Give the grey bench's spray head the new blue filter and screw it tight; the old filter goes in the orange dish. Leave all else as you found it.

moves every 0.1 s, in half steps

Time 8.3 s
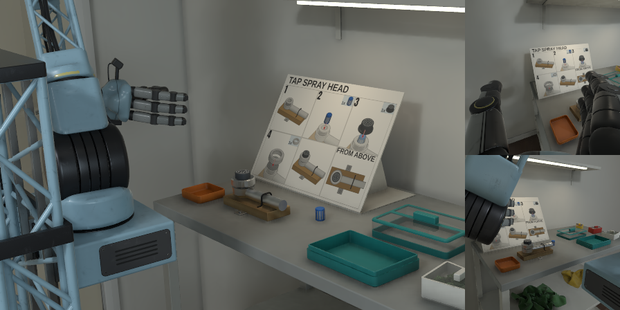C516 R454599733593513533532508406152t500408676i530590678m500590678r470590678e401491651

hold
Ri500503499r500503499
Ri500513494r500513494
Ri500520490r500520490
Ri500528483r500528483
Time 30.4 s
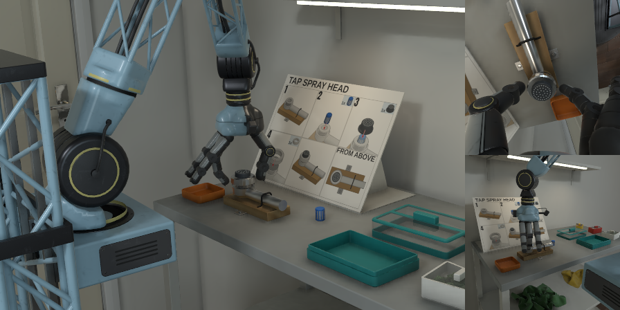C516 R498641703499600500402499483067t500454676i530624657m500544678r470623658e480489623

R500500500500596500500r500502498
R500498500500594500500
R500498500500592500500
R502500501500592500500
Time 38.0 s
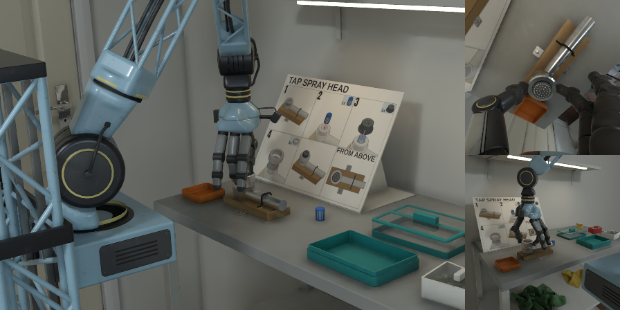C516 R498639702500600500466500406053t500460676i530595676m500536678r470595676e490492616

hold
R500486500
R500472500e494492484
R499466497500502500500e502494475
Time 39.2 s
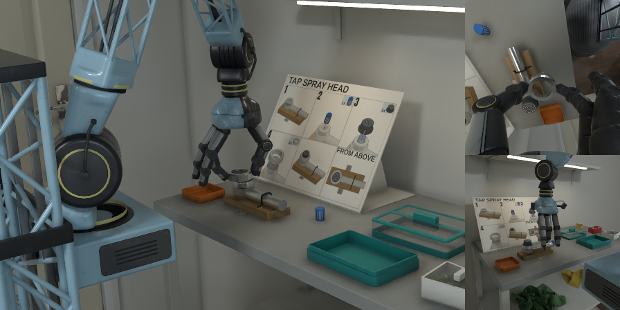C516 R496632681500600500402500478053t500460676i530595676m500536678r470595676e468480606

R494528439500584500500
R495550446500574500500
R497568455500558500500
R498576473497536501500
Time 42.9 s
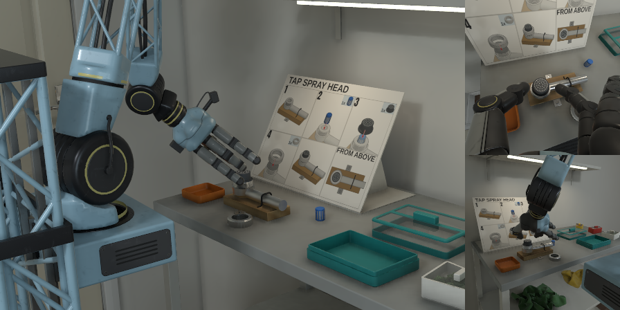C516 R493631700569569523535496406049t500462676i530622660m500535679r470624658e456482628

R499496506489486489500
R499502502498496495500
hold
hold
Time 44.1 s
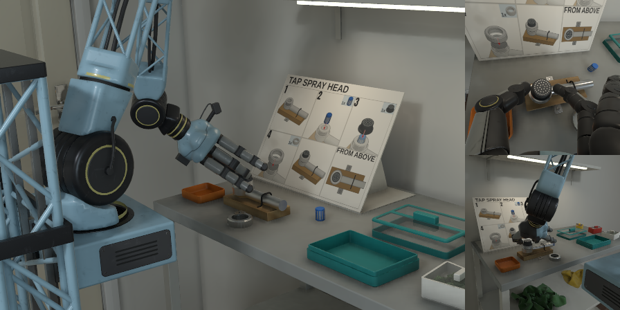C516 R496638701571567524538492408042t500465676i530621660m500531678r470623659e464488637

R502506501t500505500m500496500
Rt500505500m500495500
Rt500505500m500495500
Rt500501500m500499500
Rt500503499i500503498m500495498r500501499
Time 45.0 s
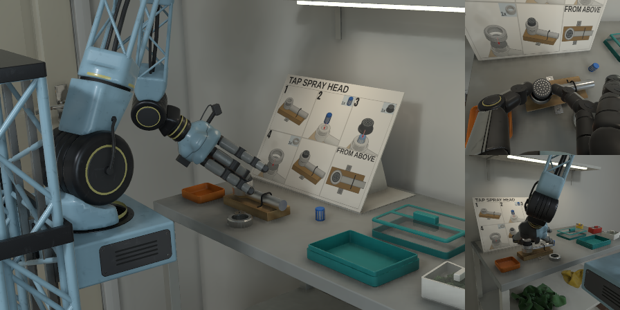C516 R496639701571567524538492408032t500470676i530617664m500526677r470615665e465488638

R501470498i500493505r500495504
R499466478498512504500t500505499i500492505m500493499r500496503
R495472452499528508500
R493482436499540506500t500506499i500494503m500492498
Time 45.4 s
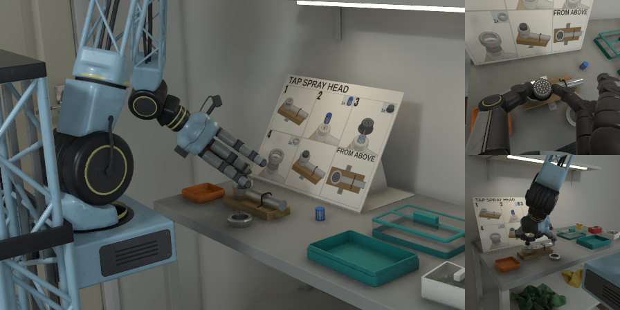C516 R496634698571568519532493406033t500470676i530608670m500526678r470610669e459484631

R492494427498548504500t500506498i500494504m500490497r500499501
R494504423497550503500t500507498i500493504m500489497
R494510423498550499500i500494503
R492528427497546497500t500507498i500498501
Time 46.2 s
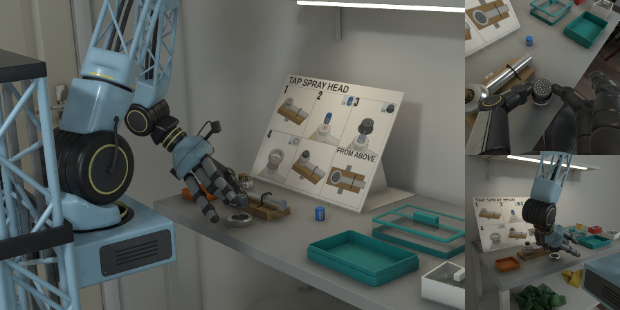C516 R494644670570567476474492404032t500471676i530597676m500526678r470607671e467493646

R499538497500502500500t500506498i500498500m500490497
R499520497t500503499i500499500m500496499r500499501
Rt500499500i500501500m500500501r500503498
Rm500501500
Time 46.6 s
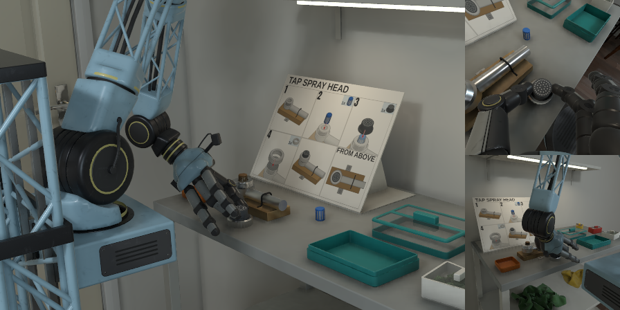C516 R494651669570567474472492404033t500470676i530595676m500526678r470604673e470497652

R500502500t500499500m500501500
Rt500499500
R500500500t500497500m500502500
Rt500494500i500506496m500507500r500505497
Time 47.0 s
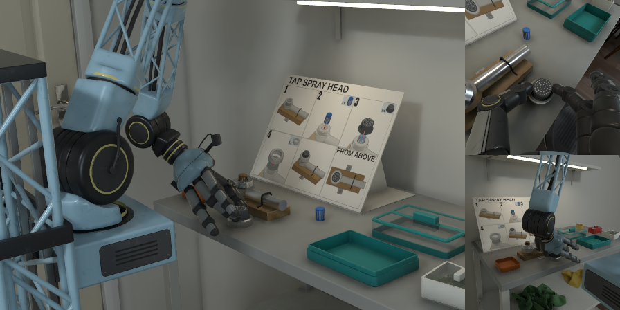C516 R494651669570567474472492404037t500468676i530597676m500529678r470606671e470497652

Rt500494500i500514492r500511492
Rt500497500i500520487m500504500r500513490
R500498500i500516489r500512491
R500484500i500513490r500508493e500490485
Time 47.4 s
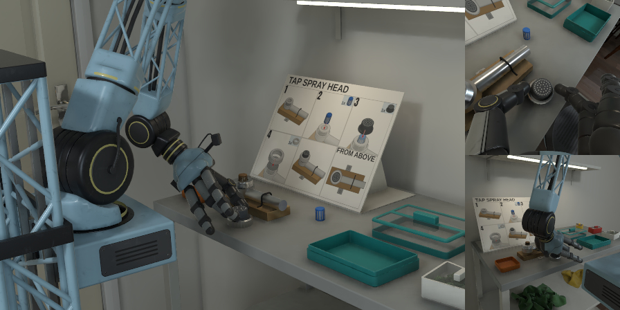C516 R494651669570567474472492404047t500464676i530615665m500534678r470619661e470497651

R500466500i500509493r500505496
R501442507500496500500i500506495
R501422518502492501500t500501500i500503497m500498500r500503497
R503428543503480499500t500504500m500495500
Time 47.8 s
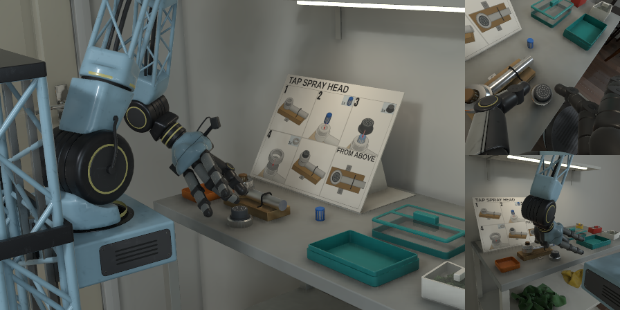C516 R494642671570567476475492404047t500464676i530623658m500534678r470623659e463488640

R508448569504468500500t500505500m500494500
R509474586505460498500t500505500m500494500
R507490590505458493500t500505500
R507502586506460492500t500502500m500497499
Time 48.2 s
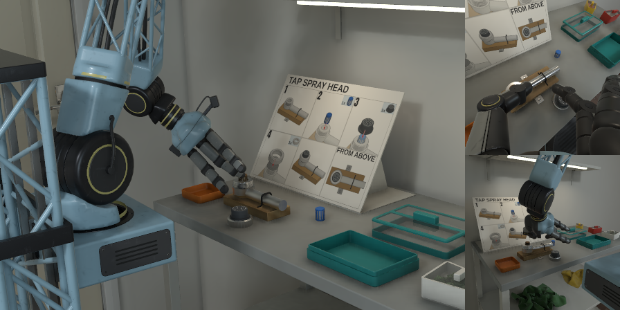C516 R495632689575566499502495400035t500469676i530620661m500528678r470621661e459485635

R507508575504464491500t500505499i500502498m500492498r500502498
R504512552503474493500t500502500i500505496m500499500r500504496
R501514529504486495500t500502500i500505496m500497500r500504496
R501512513503494497500m500503501
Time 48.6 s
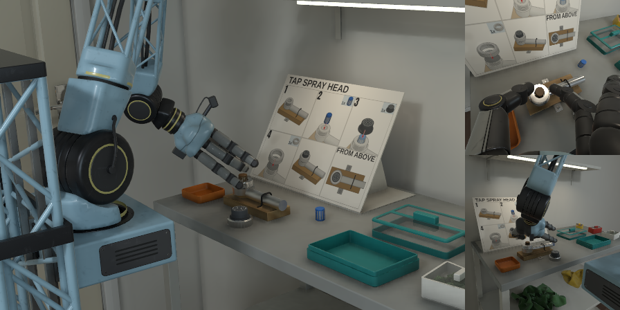C516 R496634701577562514521497402028t500472675i530621660m500524678r470620661e461488640

R501508503
R500504500500498500500
Ri500501499
hold
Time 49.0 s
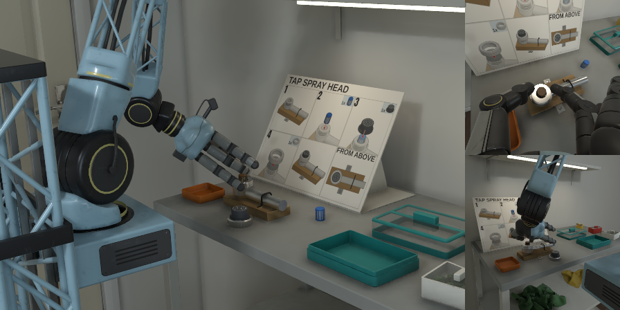C516 R496635701577562516522497403030t500472676i530624657m500526678r470619662e462489642

hold
R500508500
R500514500
R500516500
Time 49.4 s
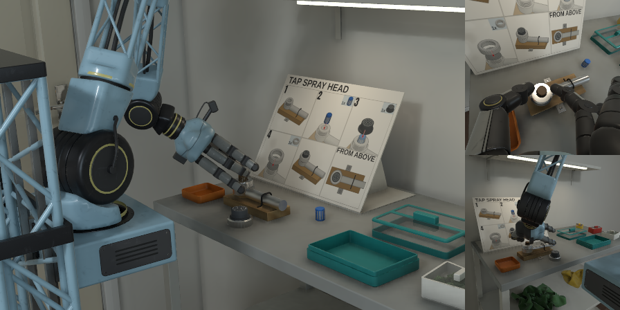C516 R496637702577562516522497403030t500472676i530625657m500526678r470619662e463490643

R498516499t500501500m500498500r500505495
R498516499t500504500m500495500
R500512500
Rt500504500m500495500
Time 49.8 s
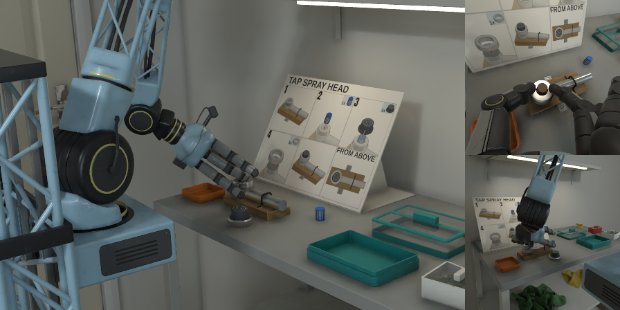C516 R496640702577562516522497403024t500475676i530625657m500522678r470619662e465492646

R501502498t500504500m500495500
Rt500504500m500495500
Rt500499500m500499500
Rt500502499i500498501m500495498r500505496
Rt500505498i500495504m500491496r500501499
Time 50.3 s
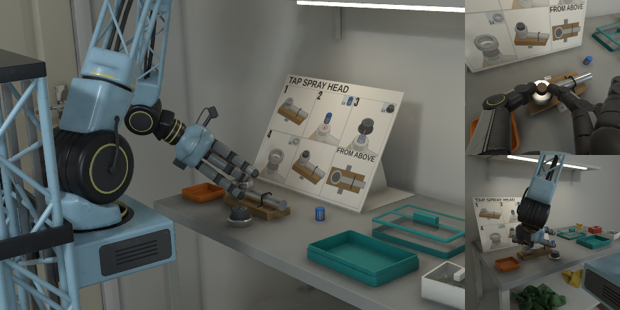C516 R496640701577562516522497403019t500477676i530624657m500519678r470620661e465492647

Rt500508497i500493506m500488495r500496503
R500496500i500492506m500490496r500492506
R500492500i500492506r500493505
R500482500t500507498i500492506m500490497r500497502e497490481
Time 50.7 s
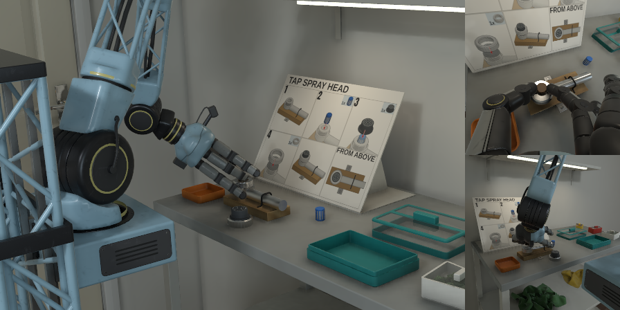C516 R496639701577562516522497403017t500478675i530615664m500518677r470609669e465492646

R499472502i500492505r500499500
R491468505499500502500i500492505
R478472515497500501500i500492505
R457484529495498502500i500492505m500489496r500504497
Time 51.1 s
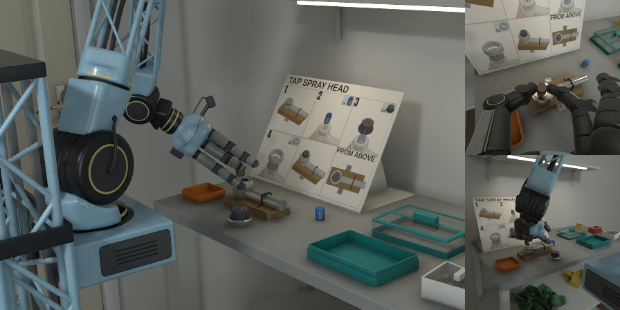C516 R494633703576563515522497403017t500478675i530606671m500518678r470603673e461488641

R437498545491496505500i500492505
R422508556489496506500
R419514557489496506500
R429524548491494505500
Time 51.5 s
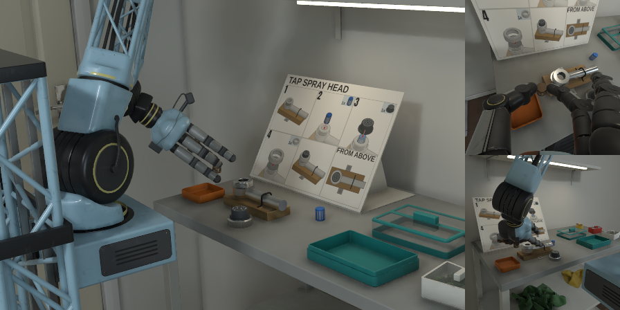C516 R478635714574567513525490404017t500478675i530598675m500518678r470602674e458492649

R447530538494496504500
R471528522497498503500e511528540
R488522508
R497514501
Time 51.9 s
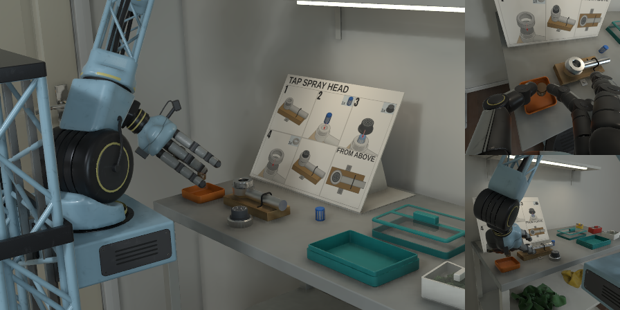C516 R470640719572568512527487405017t500478675i530598675m500518678r470602674e460497658

R500506500
R500502500
hold
R500500500
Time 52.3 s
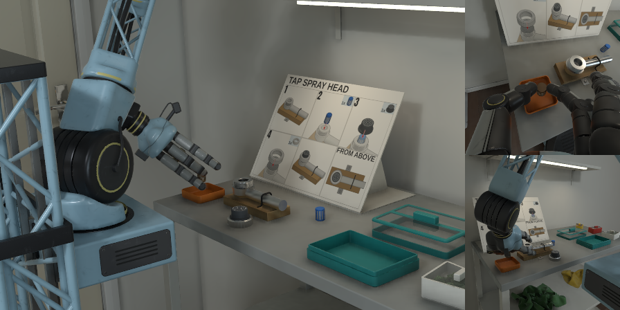C516 R470641719572568512528488405017t500478675i530598675m500518678r470602674e460498659

hold
R500502500
R501512498
R501526498
R503536499
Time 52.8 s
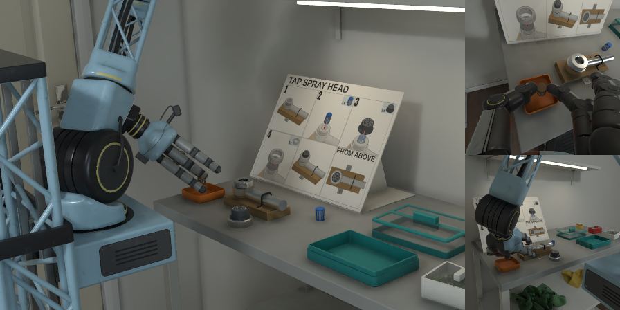C516 R470644719572568512528488405017t500478675i530598675m500518678r470602674e461500661

R503538499
R501530498
R501520498t500505498m500492497r500505497
R499510497t500502499m500497499r500502499
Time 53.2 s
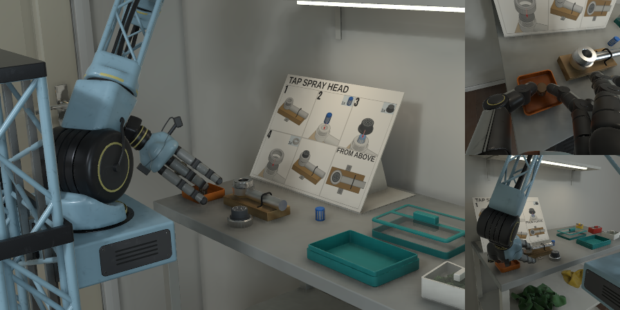C516 R470650719572568512528488405017t500478675i530598675m500518678r470602674e462504667

R500504500t500499500m500501500r500501500
R500502500
Rt500499500
Rt500498500m500501500r500498501
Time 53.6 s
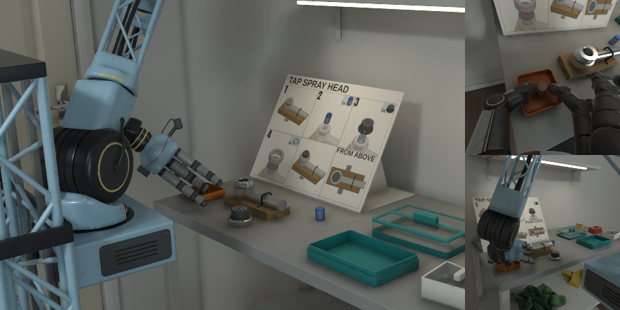C516 R470651719572568512528488405019t500477675i530598675m500520678r470602674e462505667

Rt500496500i500505497m500504500r500503499
Rt500493501i500512493m500509500r500510494
Ri500516490m500507500r500516489
Rt500497500i500516489r500511492
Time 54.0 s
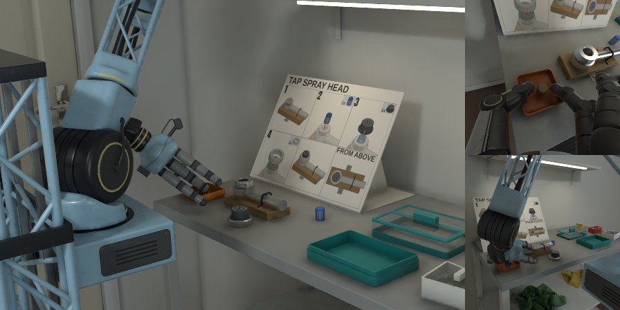C516 R470651719572568512528488405032t500471676i530608670m500526678r470610669e462505667

R500496500t500499500i500514489r500506495
R500480500i500511492r500506495
R503458497i500507494r500509493
R514436487r500508493
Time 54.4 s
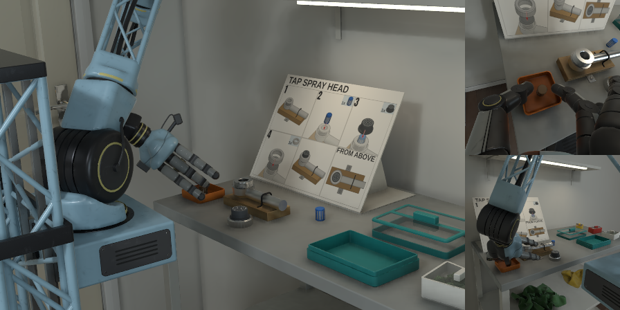C516 R471647719572568512528488405034t500470676i530623658m500528678r470620661e461501663

R533426475502502501500
R558444455502506501500i500501499r500502498e501450416
R580470441502508501500r500505496e513464429
R589490434502508501500e514474441
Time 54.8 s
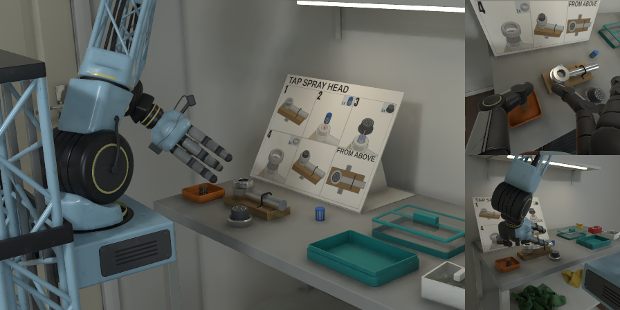C516 R482635710572568511524489404034t500470676i530624657m500528678r470622659e461491646

R587496433502508501500r500503497e511480448
R587500433503508499500e512484453
R589500434503510499500e513486455
R590500432502510501500e513488455
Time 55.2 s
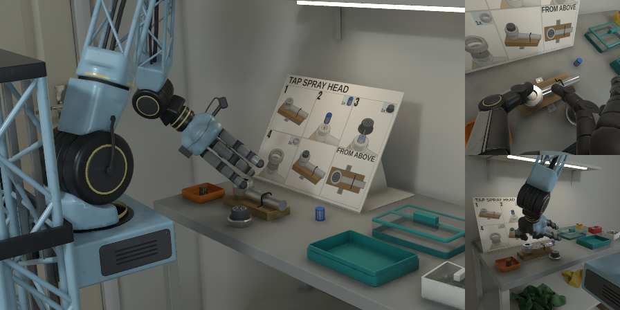C516 R502635696573568508518491402034t500470676i530624657m500528678r470625657e464486635

R590498432500508500500e512488457
R587500433501508498500e515490461
R587500435503508499500
R587502433503508499500
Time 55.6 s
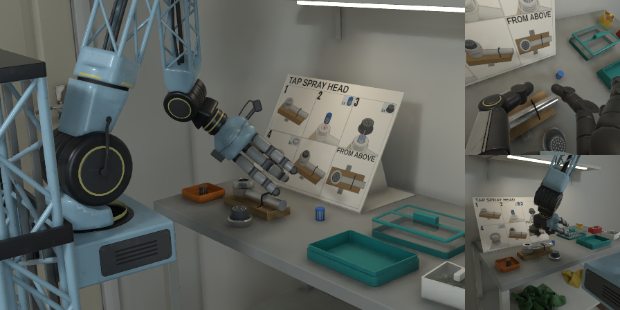C516 R519635683573568504513492401034t500470676i530624657m500528678r470625657e467484626

R582508435503508499500
R566526448503508499500
R548542464
R528542481
